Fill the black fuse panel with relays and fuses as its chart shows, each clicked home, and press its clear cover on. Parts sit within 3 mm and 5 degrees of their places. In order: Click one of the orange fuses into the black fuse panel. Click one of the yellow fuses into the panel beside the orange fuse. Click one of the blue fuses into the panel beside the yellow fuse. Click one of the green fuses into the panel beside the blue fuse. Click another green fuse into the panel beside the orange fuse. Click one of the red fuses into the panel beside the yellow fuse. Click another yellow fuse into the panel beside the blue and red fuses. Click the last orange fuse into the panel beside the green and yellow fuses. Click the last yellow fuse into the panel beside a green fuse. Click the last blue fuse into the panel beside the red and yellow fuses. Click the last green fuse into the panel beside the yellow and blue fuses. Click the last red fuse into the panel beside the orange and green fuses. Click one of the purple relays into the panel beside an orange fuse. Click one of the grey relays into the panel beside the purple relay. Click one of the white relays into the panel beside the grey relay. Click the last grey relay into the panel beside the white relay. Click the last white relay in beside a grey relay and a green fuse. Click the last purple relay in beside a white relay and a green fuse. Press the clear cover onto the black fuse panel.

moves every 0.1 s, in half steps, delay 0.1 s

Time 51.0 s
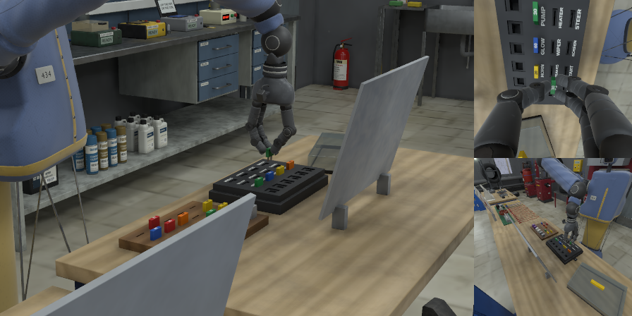C516 R523631736496600501413496550005t500486677i515514678m485513678e459506657

R512516524
R506512511
R502508506
R499506504
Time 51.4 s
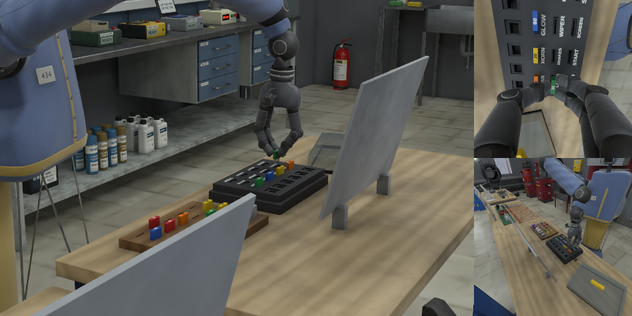C516 R527634742496600501413496550005t500486677i515514678m485513678e463509662

R497504505
hold
hold
hold
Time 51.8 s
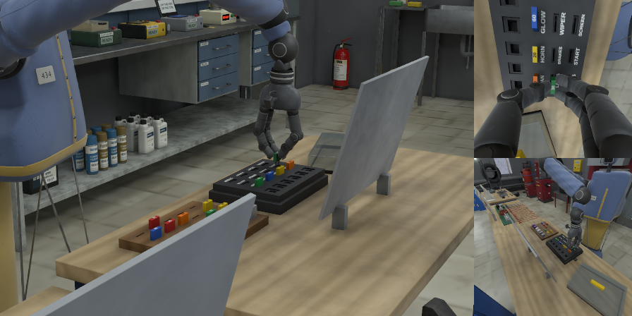C516 R527636742497600501413497550005t500486677i515514678m485513678e464510662

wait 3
R501502502497500499500
R501506502497498497500
R499506503
R498506501
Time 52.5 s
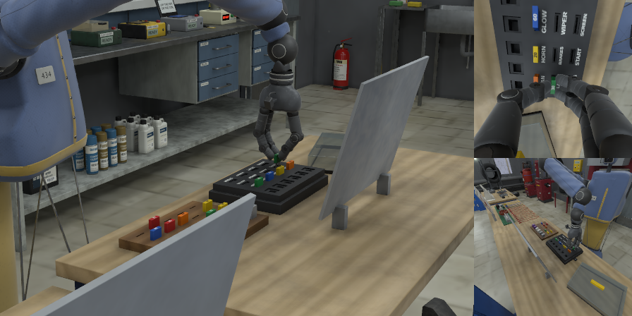C516 R527637742498600500413498549005t500486677i515514678m485513678e464510663

R498504501
R499504503
R499502503
R499502503
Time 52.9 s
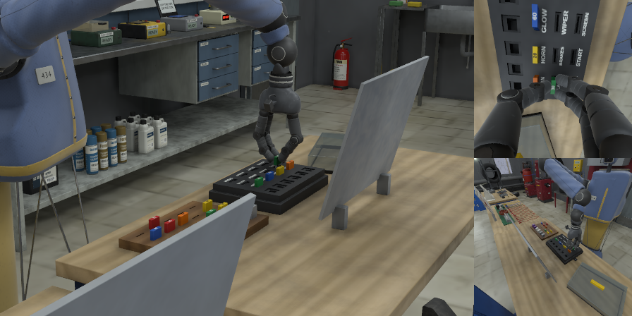C516 R527638742498600500413498549005t500486677i515513678m485513678e464511663

hold
hold
hold
R499504503t500513494i500489495m500490496
R499508503t500522489i500482492m500482493
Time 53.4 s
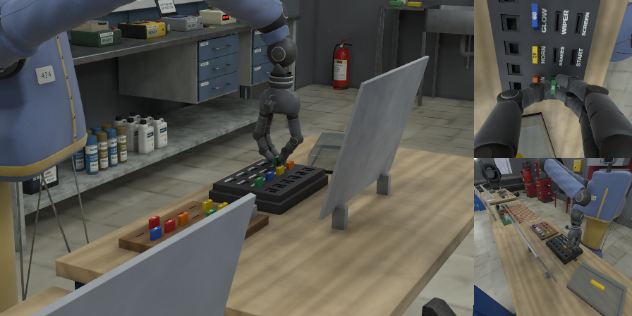C516 R527638742498600500413498549005t500486677i515513678m485513678e465511663

R499512503t500528484i500477489m500477490
R498516501
R498516501
R498516501m500477489
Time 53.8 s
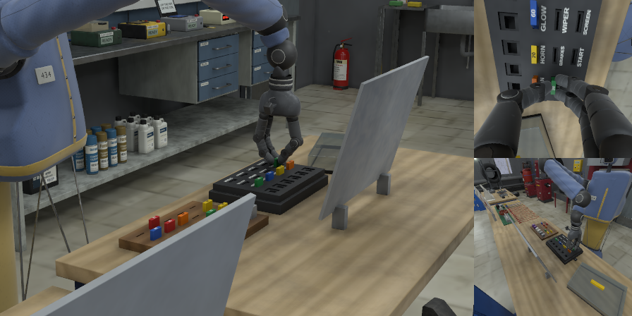C516 R527640742498600500413498549002t500488676i515513678m485513678e465512663

R498516501
R498508501
R498502501
R498496501
hold
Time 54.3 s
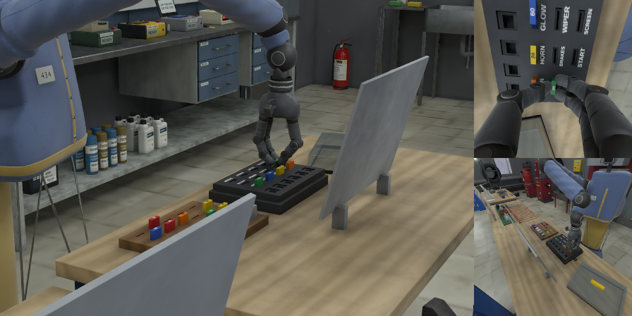C516 R527641742498600500413498549002t500488676i515513678m485512678e465513662

R499496503
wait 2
Rt500514493i500488495m500488495
Rt500501500i500499500m500499500
Rt500499500i500501500m500501500
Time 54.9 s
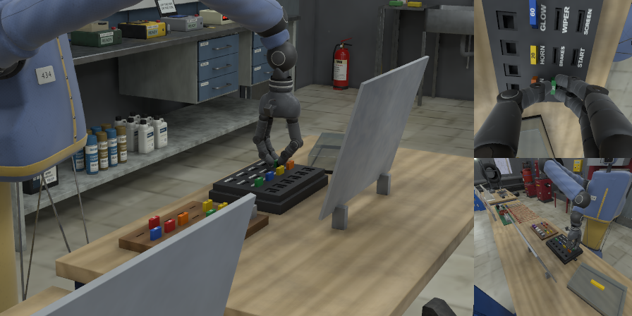C516 R527641742498600500413498549003t500487676i515513678m485512678e465513662

Rt500498500i500503500m500503500
Rt500498499
hold
hold
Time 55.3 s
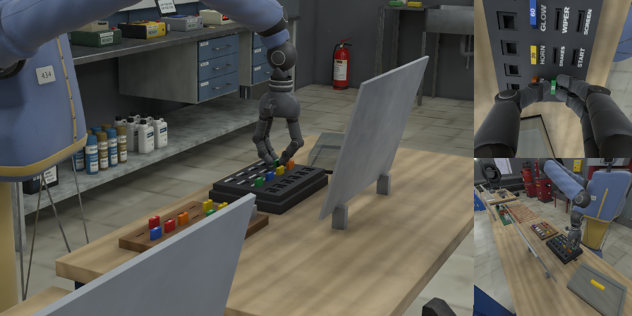C516 R527641742498600500413498549009t500484676i515516678m485516678e465512663

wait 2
R497496503
R496488501
R496474501
R484468484e484480484
R463470455t500499501i500501500m500501500e469476455
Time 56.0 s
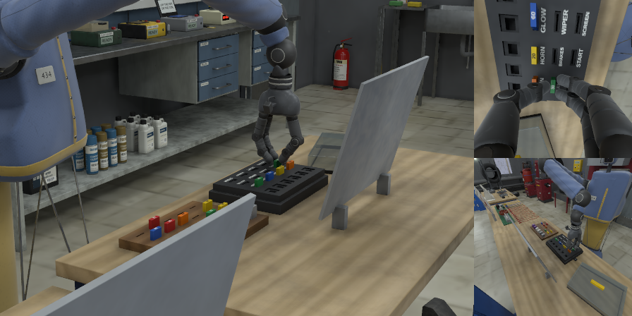C516 R527638742498600500413498549010t500484676i515516678m485516678e464511662

R443478428t500498501e455484426
R434490412e446492410
R430496407e442496409
R429498407e440500410
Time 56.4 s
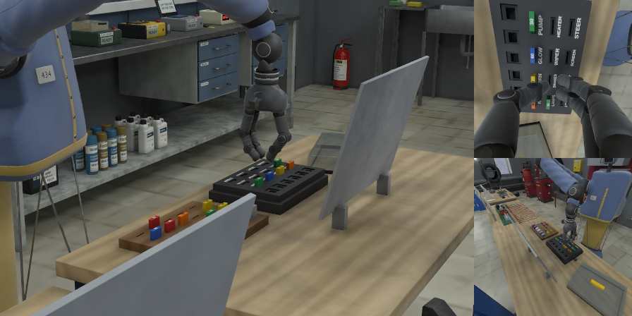C516 R516634728499600500413499549012t500482676i515517678m485517678e454506647

R429498407e434500412
R429498407e428502414
R429498407e425506415
R430496407498502501500e421506418
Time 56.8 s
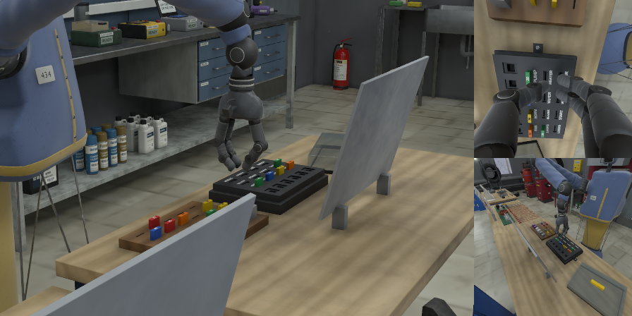C516 R501634707499600500413499549012t500482676i515517678m485517678e439505627

R430498405e416508420
R428498405e410512422
R428498405498500501500e407516425
R429498407e404520428
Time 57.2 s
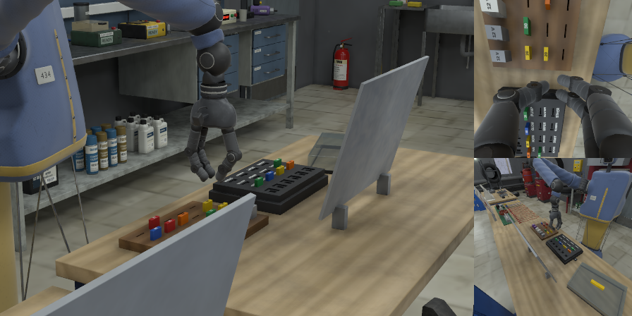C516 R486634685499600500413499550012t500482676i515517678m485517678e420507609

R429498407e398524432
R430498405e393528435
R430498405e390534438
R430502407e389540441
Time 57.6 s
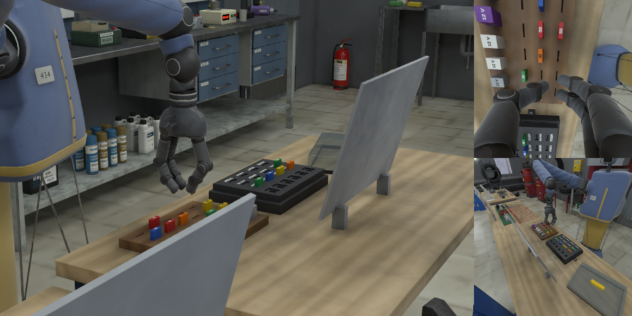C516 R470634664500600500413500550012t500482677i515517678m485517678e396512593

R442516422e412544455
R461534449e450540470
R481540474e484532484
R495532491e499520492
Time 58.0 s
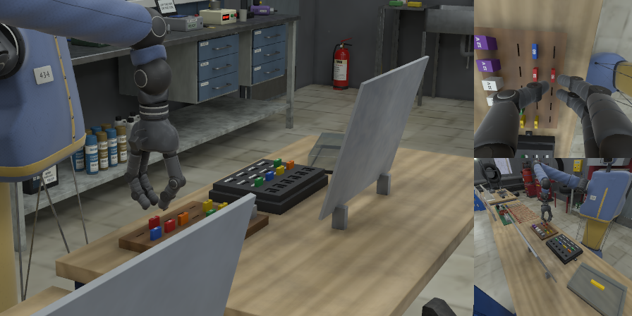C516 R458638647500600501413499550012t500482676i515517678m485517678e377521583

R498522501e505514496
R499512503e501510496
R497506503
R499502503
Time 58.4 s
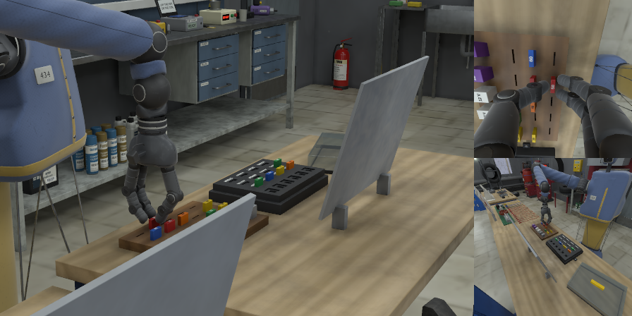C516 R457644646499600500413499550012t500482677i515517678m485517678e378523583

hold
hold
R499498503
hold
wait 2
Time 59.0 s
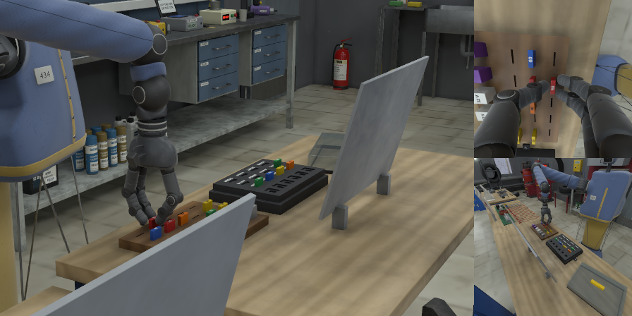C516 R457645646499600499413499550012t500482677i515517678m485517678e378523583

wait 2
Rt500505500i500495500m500495500
hold
Rt500505500i500495500m500495500
Rt500501500i500499500m500499500
Rt500504498i500497498m500497498
Rt500506497i500496498m500496498
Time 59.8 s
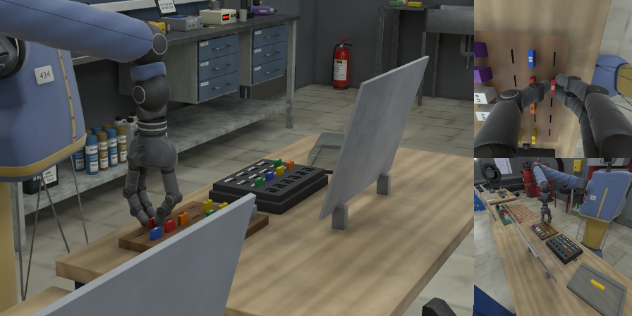C516 R457645646499600499413499550006t500485677i515514679m485514679e378523583

R499490503
R499476503t500506498i500495499m500495499
R501454508i500495498
R507430515m500495498e490470507
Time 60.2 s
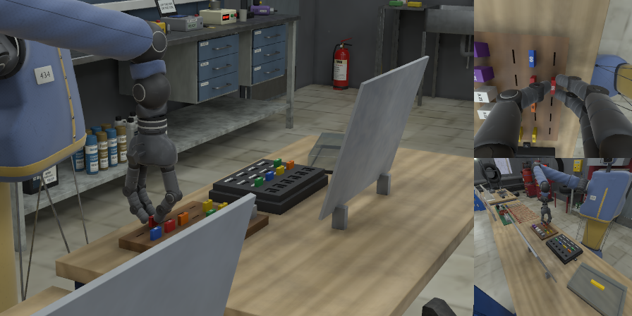C516 R457643646499600500413499550005t500486676i515514678m485513678e378523583

R524430536e522456522
R549452568e567452538
R566478590e600458550
R570492595e605468555
